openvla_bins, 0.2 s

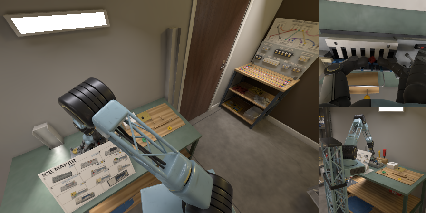R -474 286 941, -6 67 74, -83 38 -41, 22, tips 0 -24 158, 30 122 159, 0 21 160, -30 119 162. Base. Camera 928, 0 -73 -69

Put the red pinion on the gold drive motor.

128 129 129 128 128 128 37 128 128 128 128 128 128 128 128 128 128 128 128 128 128 128
